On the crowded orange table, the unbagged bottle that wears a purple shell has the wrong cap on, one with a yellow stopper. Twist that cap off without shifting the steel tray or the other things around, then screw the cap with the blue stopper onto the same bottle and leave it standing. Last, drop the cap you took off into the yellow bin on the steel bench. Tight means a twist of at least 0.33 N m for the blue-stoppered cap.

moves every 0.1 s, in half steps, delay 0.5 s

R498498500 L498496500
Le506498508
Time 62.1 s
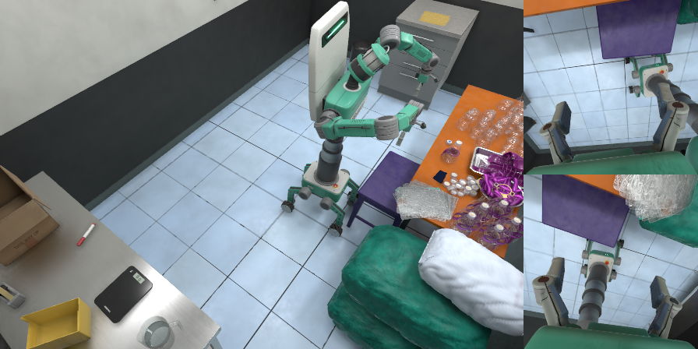C550 R696825589500600500448500415116e639750529 L740808679500600500448500415116e666714668

Le508492520
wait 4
B500503500
B498509498
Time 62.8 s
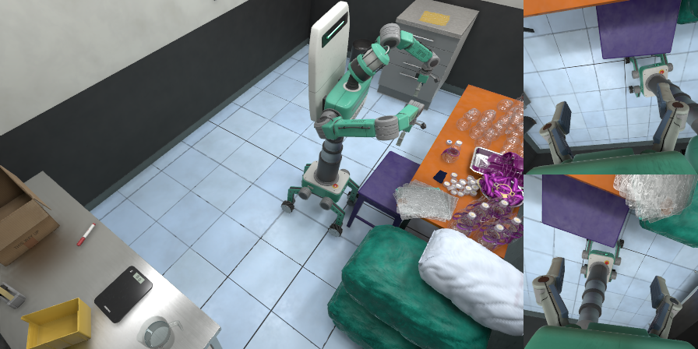C550 R696825589500600500448500415116e639750529 L740808679500600500448500415116e666713670

B496519496
L500500508 B495529495
B493539494
B491547492
B490553491
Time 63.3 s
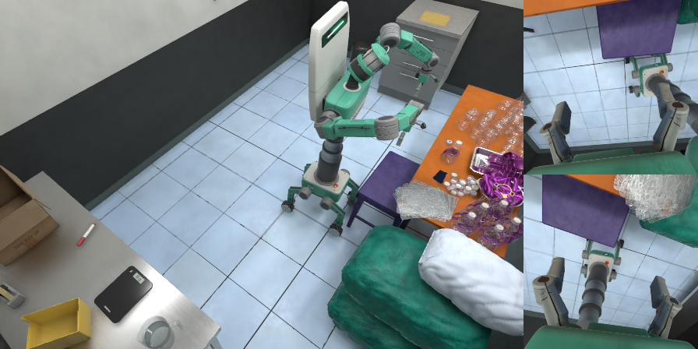C550 R696825589500600500448500415116e639750530 L740808679500600500448500415116e666712671

B490558490
B489562489
B488565489
B488566489
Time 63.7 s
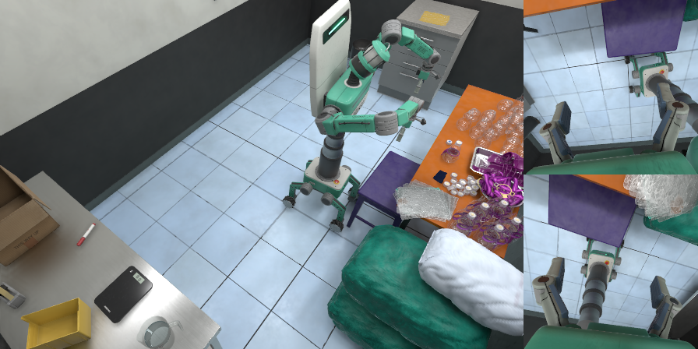C550 R700825600500600501446500416116e642750541 L746808689500600501446501416116e672712682

B488567488
B489567488
B489565489
B489561490
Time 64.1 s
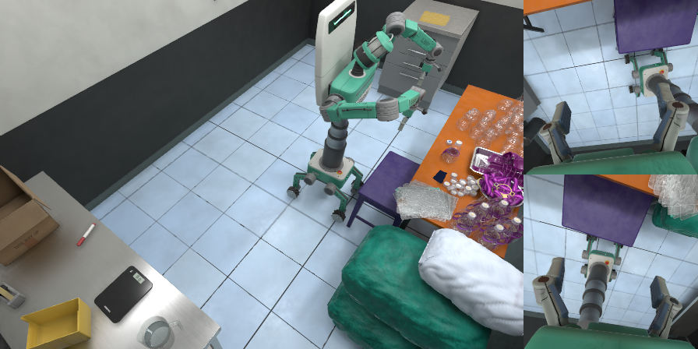C550 R708825623500600500444500417116e649750564 L757808710500600500444500417116e682712704

B490555491
B491549491
B492541493
B494533494
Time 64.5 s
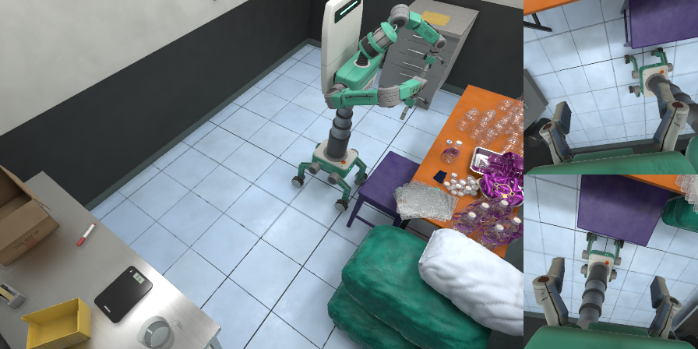C550 R719825647500600500441500420116e656750589 L770808733500600500441500419116e694712728

B496524496
B497515498
B500505499
B509501500
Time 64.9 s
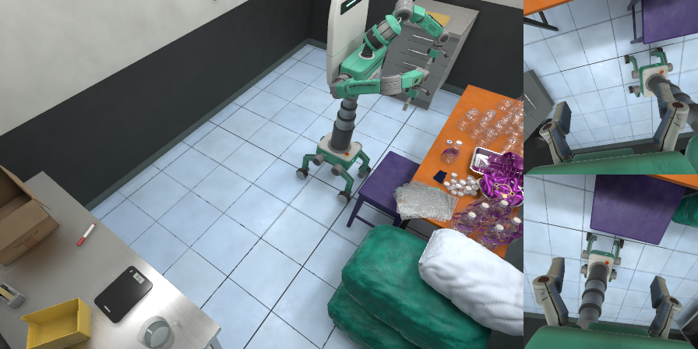C550 R728825667500600500438499421116e663750611 L782809751500600500438499421116e706713749

B523501500
B537502500
B549503501
B556504501
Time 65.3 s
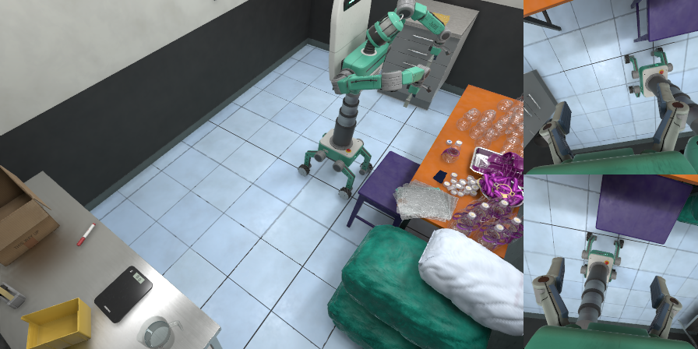C550 R731825674500600500438500422116e666750620 L787809758500600500438500422116e710713757

B559504501
B557504501
B551503500
B541502500
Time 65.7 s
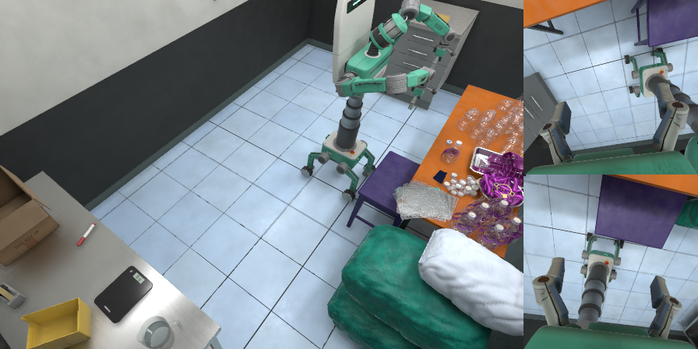C550 R739825666500600500438500422116e674751615 L794808750500600500438500422116e718713752

B528501500
B513500500
hold
hold
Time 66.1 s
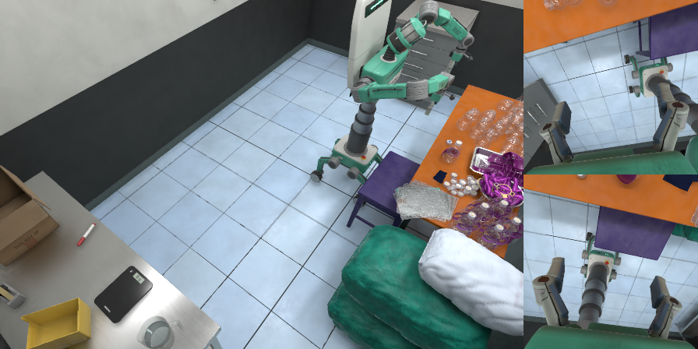C550 R761825653500600500438500422116e695750602 L816809737500600500438500422116e739713739

hold
hold
hold
hold
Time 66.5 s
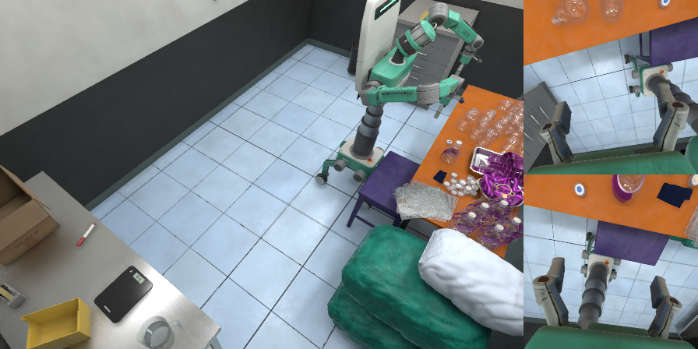C550 R770825646499600500438500422116e706750594 L825809730499600500438500422116e749712731

R496496502
hold
hold
R502502492502498492479 L494502482500512500460
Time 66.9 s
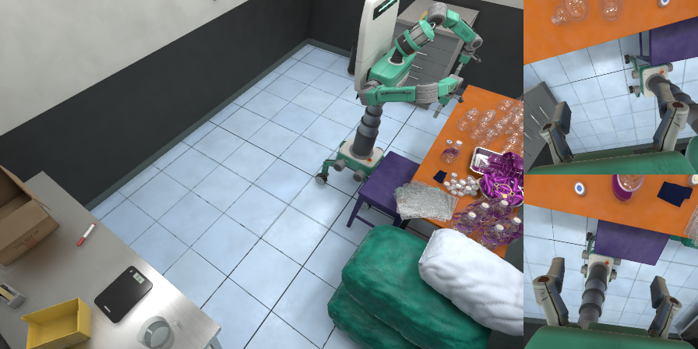C550 R769825647500600500438500422116e705750595 L824808731500600500438500422116e749712732

R504510480504496480500 L490508460500530500460e512496512
R508518466510492464500 L484516430500556500460e520492524
R512522458518486448500 L480522408500578500500
R516526446524484434500 L478526392498592500500
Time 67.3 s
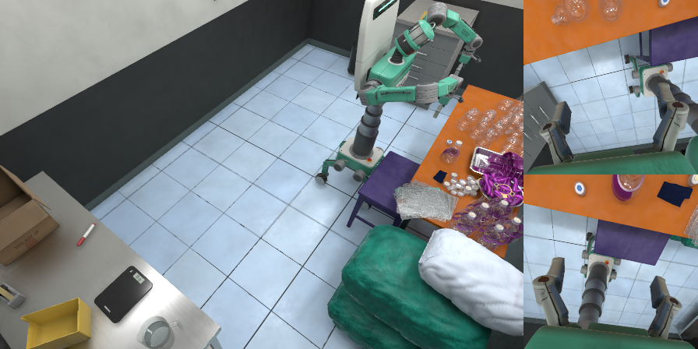C550 R769825647500600500438500422116e705750595 L824808731500600500438500422116e749712732

R518530438530486428500 L476528384498598500460
R520534434534490428500 L474528382498602500474
R520534432534494430500 L476528382498602500500e550520474
R520534432526494430500 L478530384498602500500e552526464
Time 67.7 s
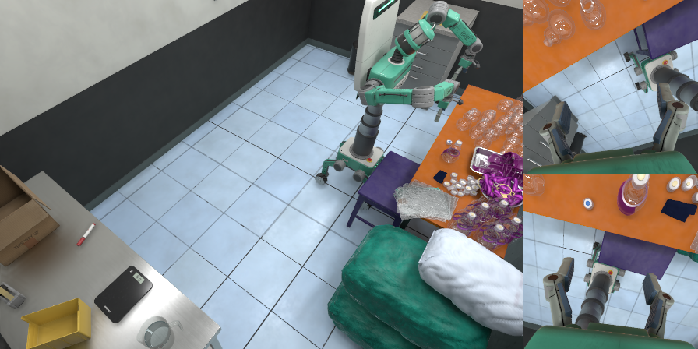C550 R772829641524597508446521419095e695755584 L822813717499600501413500452108e752712735

R520536430516492432500 L478532386498602500500e556534460
R518536430502488434500 L478532388498602500500e558540458
R518538430490484436500 L480532388498602500500e558548452
R520538432480478440500 L480530386498602502500e556556448
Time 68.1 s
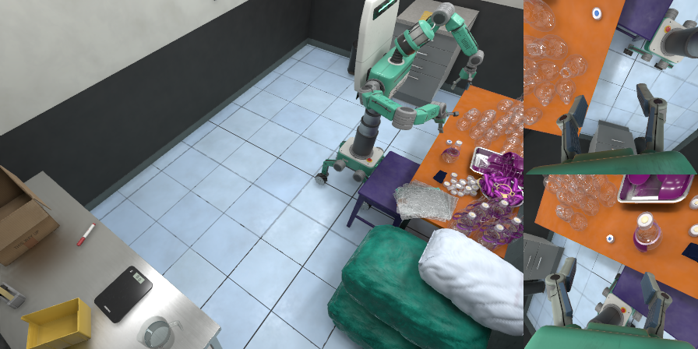C550 R776836628563572529470557424095e676770570 L817818695500600501401499515075e759713734

R522540434470474444500 L480532386498602502500e552564442
R524544440464468450500 L480532388498602500500
R524548448458464456500 L480532388498602500500
R528554466454458464500 L480532388498602500500
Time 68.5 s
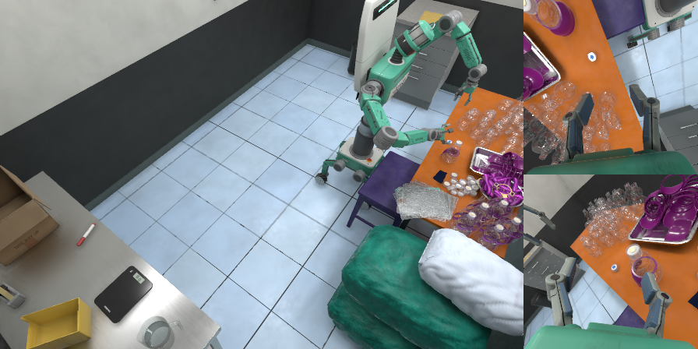C550 R780844613586532541509569428095e659798563 L812825669500600501440499580058e770720725

R532558484456454474500 L478536390498600500500
R530550504462454482500 L480544400498596500500e540622438
R524540518468458490500 L482550416498588500500e546634448
R518526522478470496500 L492546448498564500500e532610464
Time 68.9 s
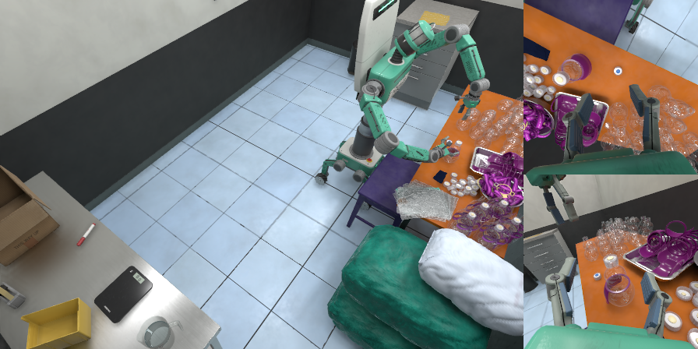C550 R785854599583509556548540422095e663808564 L808832644500600501512499599058e780732714

R514514520488482498500 L496540476498540500500e514576476
R504506514494490500500 L498522494498520500500e506544486
R500498506 L498506502e502522492
hold
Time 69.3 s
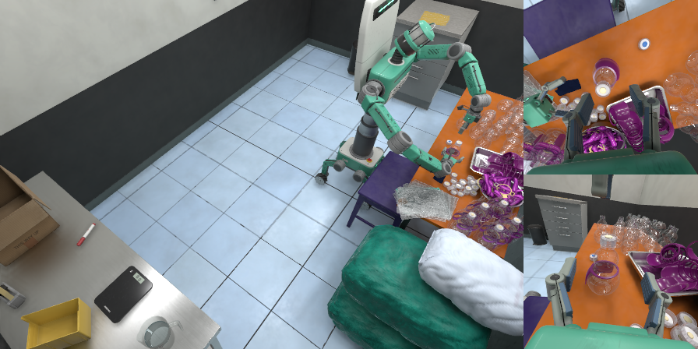C550 R791866596562515577578506437095e684813570 L803841620500600501576500565058e788753700

hold
hold
hold
R498494504
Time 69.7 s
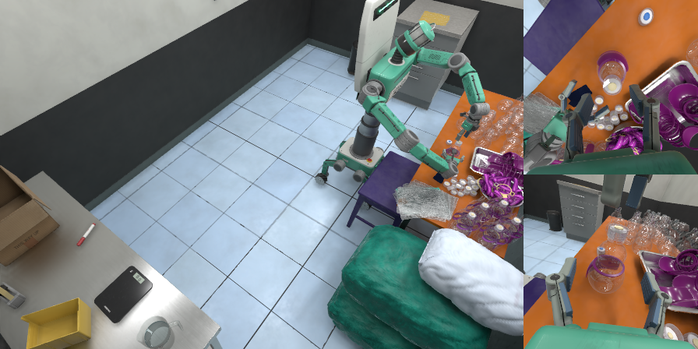C550 R794870599551521583585500448095e695814575 L803848614499600500590500543058e793769696

R498492506 L498494508
hold
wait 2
R512502518 L502512502500506500500
R526508538500498500500 L504526500500512500500e506540490
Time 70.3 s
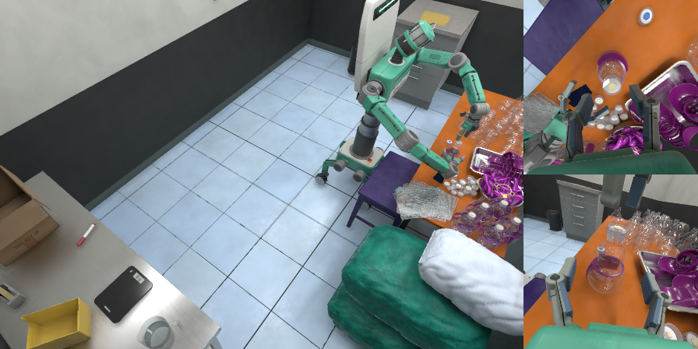C550 R793870599551521583585500448095e695814575 L803849614499600500590500543058e793769696

R540512558500496500500 L504540500500516500500e510552490
R544514568500494500485 L504544502500516500500e508550492
R536512562 L502538504500516498500
R524506546500498500461 L500524504498514498460
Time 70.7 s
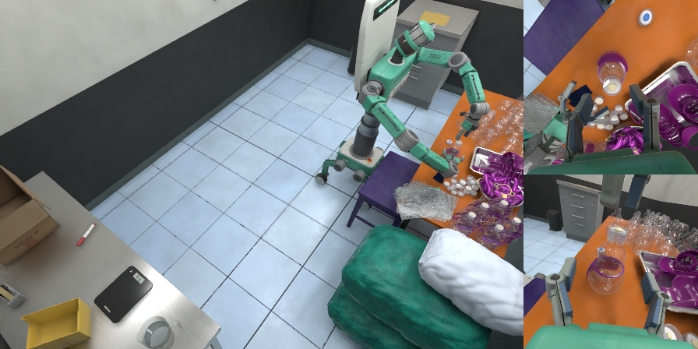C550 R793869599551521583585500447095e695814575 L803848615499600500590500543058e793768696

R510500524 L496512502498508500460
R500498510 L498502502500502500460
hold
L498496504
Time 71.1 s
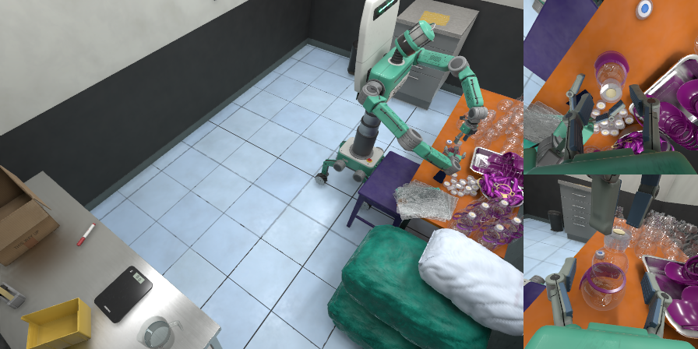C550 R802873611548521585587500451095e705818582 L804858614499600501595500532058e795777695

L498496504500500500460
R500498502500500502490 L496496504500500500490
L498496504500500500490
L496496504500498500490
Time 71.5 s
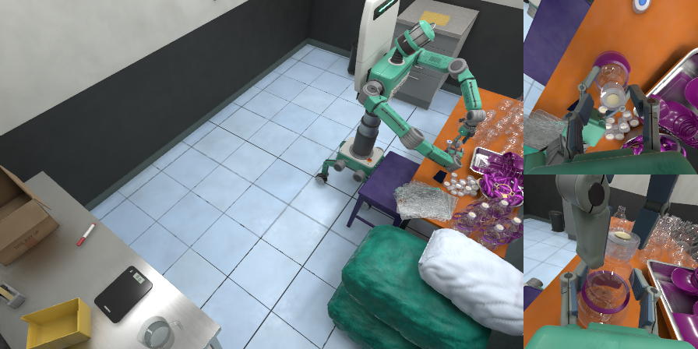C550 R804873615548521585587500451062e706818583 L804860614500600500596500527058e795778694

L498496504500488500500
R500498502500504502500 L498496504500474500500
R500498502500510500500 L498496504500448500500
R500498502500516500500 L496496504500422500500
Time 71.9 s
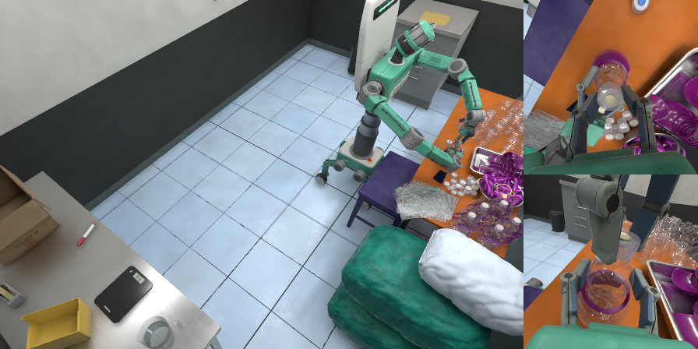C550 R804874615548520585587500451062e706818583 L804860614500600500596500527036e795778694

R500498502500518502500 L496496504500404500500
R500498502500518502500 L494496504500394502500
R500498502500520500500 L494496504500390502500
R502498502500520500500 L494496502500390500500
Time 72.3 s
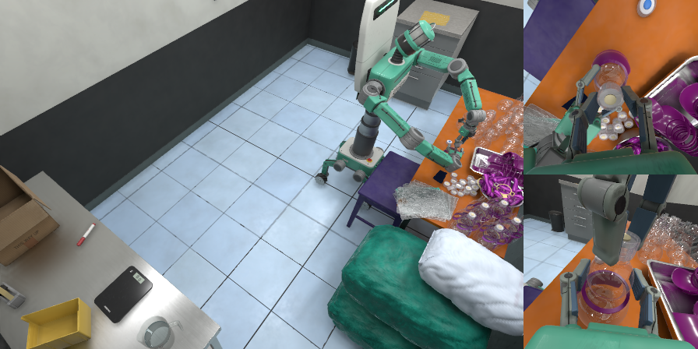C550 R804874615549520585587500450062e706818583 L804860614500600500592500540036e795778694

R502498502500520500500 L494496502500390500500
R502498504500518502500 L494496502500388502500
R502498504500518502500 L494496502498388502500e488504492
R502498506500520502500 L494496502498388500500e496508496
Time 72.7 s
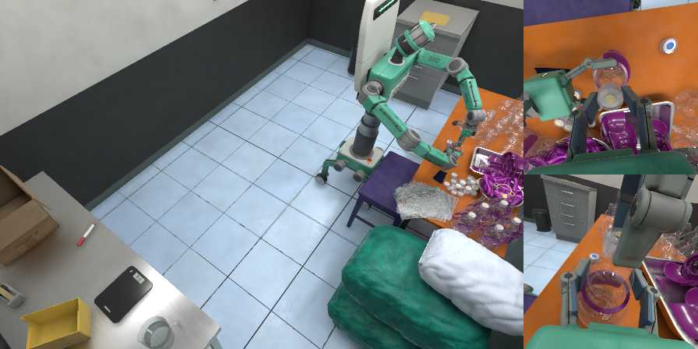C550 R804874615559521578580500440062e700817579 L804860614500600500542500591036e792775693

R502498506500520500500 L494496502500390500500
R502498508502518500500 L494496502500390502500e498512496
R502498508502518500500 L496496502498388502500e506514498
R502498508500518500500 L496496502498388502500e504514498
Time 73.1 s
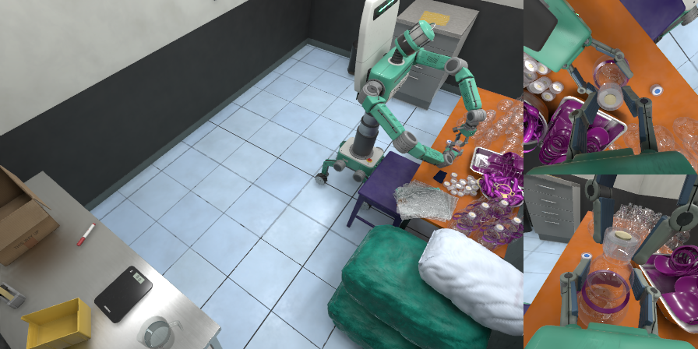C550 R804874615570521569570500429062e694818575 L804860614500600500462500592036e788773692

R500498508500518500500 L496496502498390502500e500512496
R500498508500518500500 L496496502500390502500e498514494
R502498508500518500500 L498496502500388502500e500514496
R500498508500518498500 L498496502498388502500e500512496
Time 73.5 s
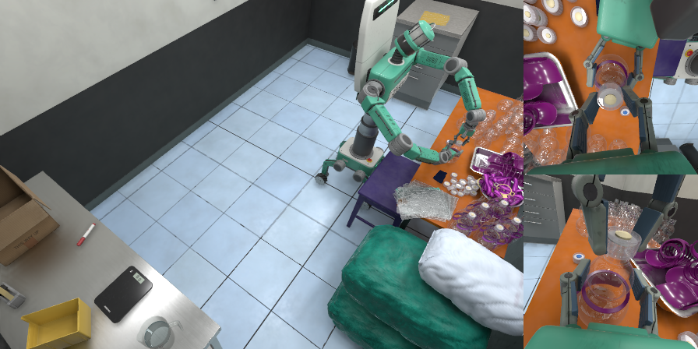C550 R805874614579521558559500419062e688821573 L804860614501600500406501534035e787772691

R500498508500518498500 L498496502498390502500e500512496
R498498506500518498500 L498494502500388500500e502516496
R500498506500518500500 L500494502500388500500
R500498504500518500500 L500496502498388500500e502512496
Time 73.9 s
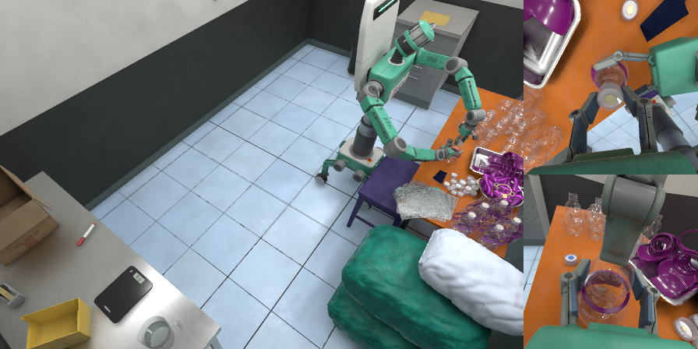C550 R805874614587521545546500411062e681829573 L804860614501600500416501445035e788772691

R500498506500518500500 L500494502498390500500
R500498504500518500500 L500496502498390500500e502512496
R498498504500518500500 L498494502500390500500e502514498
R500498502500518498500 L500494504500392500500e500510498
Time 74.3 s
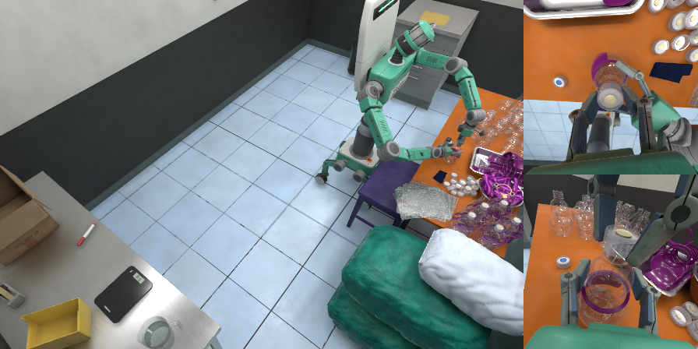C550 R805874614592521534535500406062e677837576 L803860614500600501474501403035e788772691

R500498500500518500500 L500496504498398500500
R500498498500516500500 L500496504498412500500
R500498498500512500500 L498496504500436500500e494508494
R500498500500508500500 L498496504500460500500
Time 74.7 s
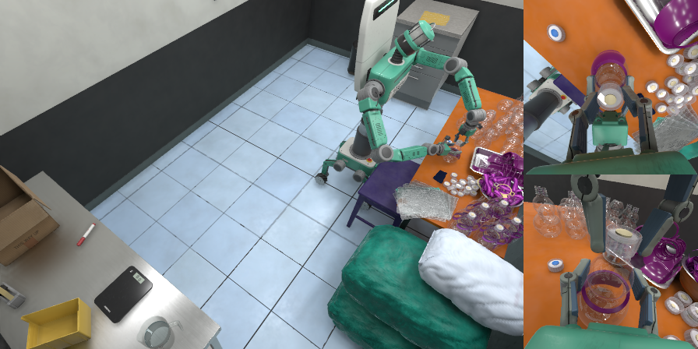C550 R805874615595521522522500402062e672849582 L803860614500600501553500415035e787772691

L498494506500480500500
L498492506500490500500
L498492504
hold
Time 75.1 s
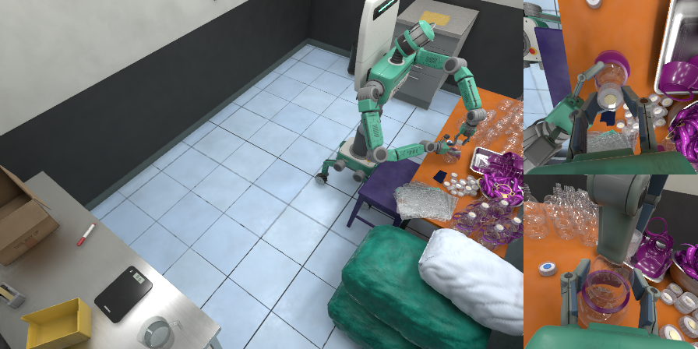C550 R805874614597521509509500400062e669861592 L804859614500600500597500474035e786771690

hold
hold
L500488506
L500478508
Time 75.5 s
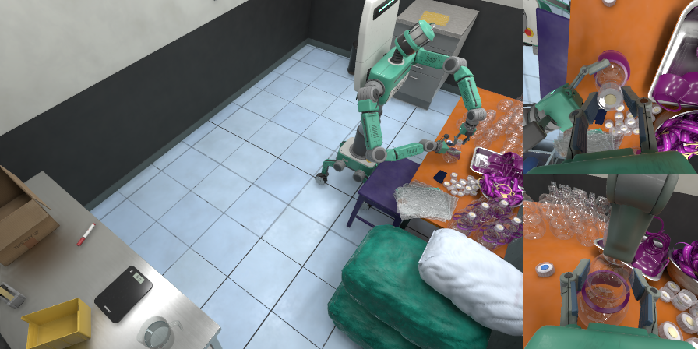C550 R805874614597521508508499400062e669862593 L804858614500600500599500485035e785770691

L504464516
L510458528
R500498502 L526468562500506500500
L540488596500514500500
L548508612500524502500e556454566
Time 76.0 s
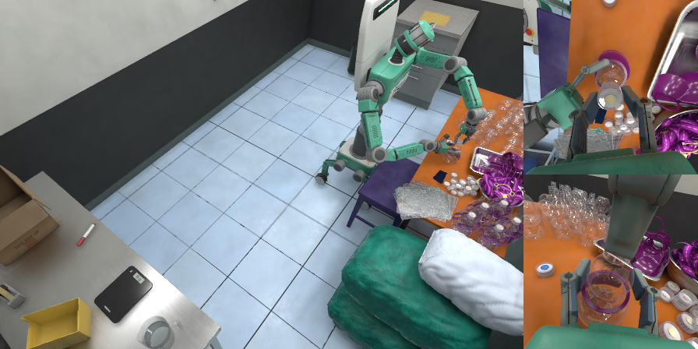C550 R805874614597521508508500400062e669862593 L804856614500600500599500485035e785769691

L546526612502530502500e560476564
L542548604502534500500e558496554
L538566596500536500500
L536578588500536500500
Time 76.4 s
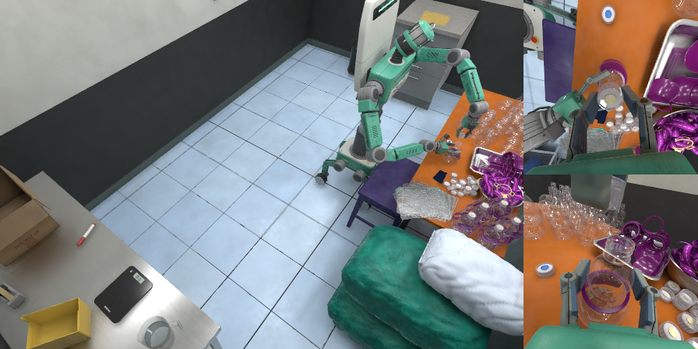C550 R805874614597521508508500400062e669862593 L807851623501600500598499481035e787760696

L534584584502536500500
L530588578500534498500e548548522
L528592570500532498500
L520594550500520500500
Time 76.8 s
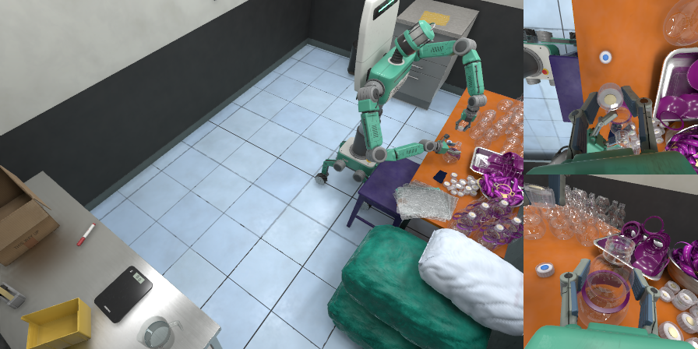C550 R805874614597521508508500400062e669862593 L817859646500600500591500459035e799752711

L510590528500508500500
L504568512
L500542504500502498522
L498518502
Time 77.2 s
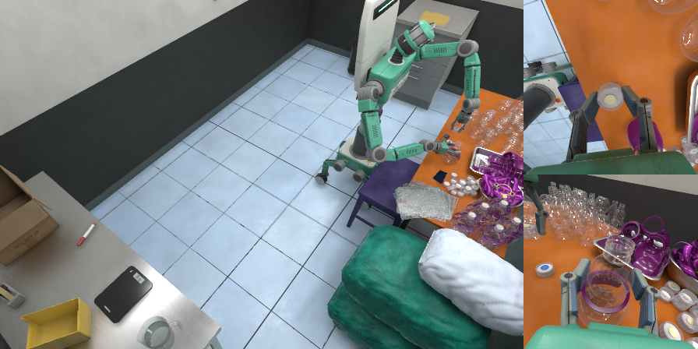C550 R805874614597521508508500400062e669862593 L824878663500600500578500437035e810758718

L498504502
hold
hold
hold
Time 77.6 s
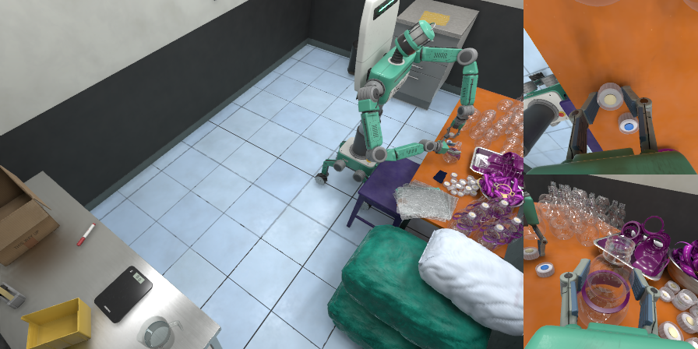C550 R805874614597521508508500400062e669862593 L827896669500600500573501432035e814770716

L498492500
L498470500e506488514
L496446496
L480440466
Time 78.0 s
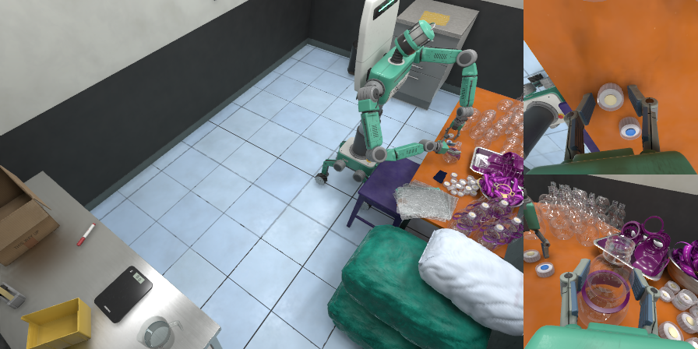C550 R805874614597521508508500400062e669862593 L827897669500600500573500431058e814772715

L462450436
L458470428
L468490442
L480500468
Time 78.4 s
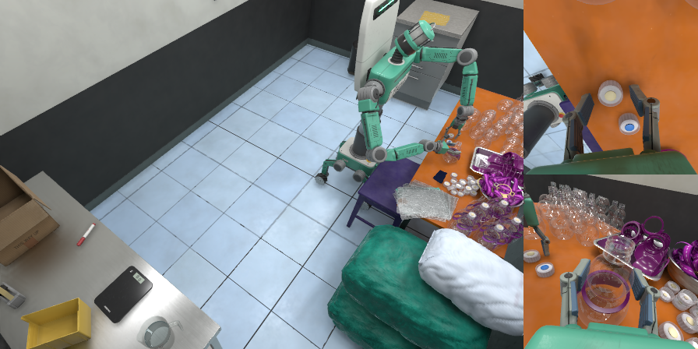C550 R805874614597521508508500400062e669862593 L826894669500600500573500431058e814771716

R500498502500500500500
hold
hold
hold
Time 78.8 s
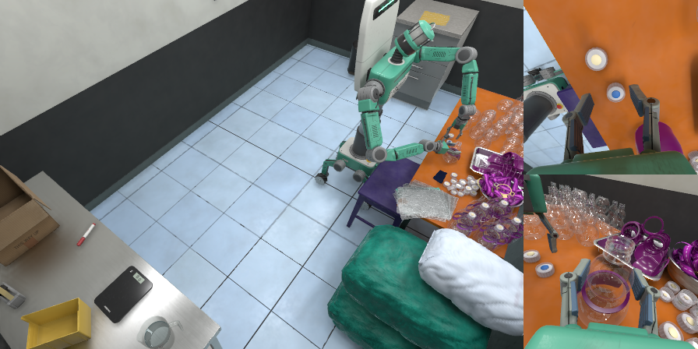C550 R805874614597521508508500400062e669862593 L820885656500600500573500431058e809766711

hold
L502496502
hold
L500498500
